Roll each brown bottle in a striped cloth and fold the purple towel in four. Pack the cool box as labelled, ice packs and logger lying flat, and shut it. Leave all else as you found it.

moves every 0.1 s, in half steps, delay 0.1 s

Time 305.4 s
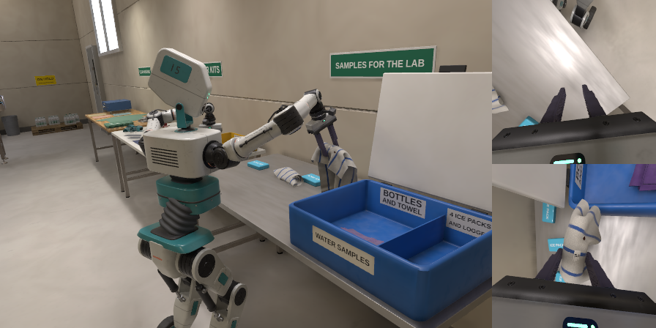C517 R591608632533593517417537458057e536556554 L445633753500600500400500505042e372574736

hold
hold
hold
hold
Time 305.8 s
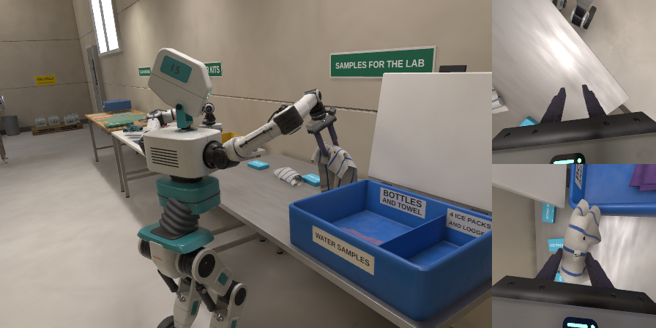C517 R591608632533593517417537458057e536556554 L445633753500600500400500505042e372574736

hold
hold
hold
hold
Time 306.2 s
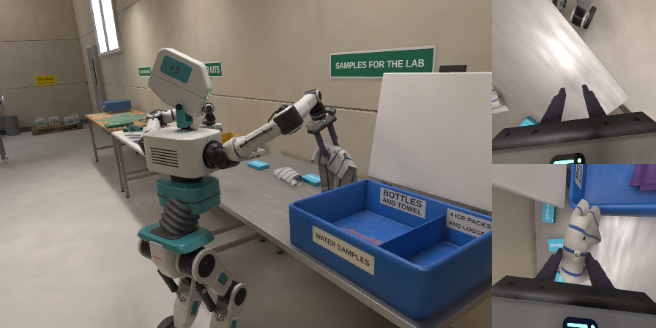C517 R591608632533593517417537458057e536556554 L445633753500600500400500505042e372574736

hold
hold
hold
hold
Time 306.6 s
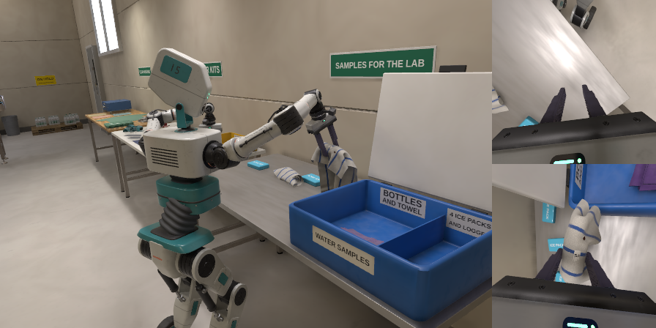C517 R591608632533593517417537458057e536556554 L445633753500600500400500505042e372574736

hold
hold
hold
hold
hold
